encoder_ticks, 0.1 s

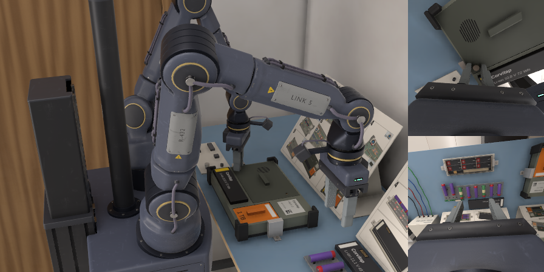R joints 8 4 -4 105 -21 68 -4, 375 -342 242, 0 0 -100, 0 100 0, 60. L joints -32 32 -34 130 -7 24 155, 337 193 62, 0 0 -100, -55 -84 0, 22. Torso joints 538. Base. Camera -84 -1099 845, 21 87 -45, 97 -25 -3
2135,2096,2001,3245,1812,2817,1998,60,1685,2411,1659,3525,1968,2319,3813,22,538,0,0,2048

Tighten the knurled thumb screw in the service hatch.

2136,2096,2001,3245,1812,2816,1997,60,1678,2412,1655,3527,1967,2316,3816,0,538,0,0,2048
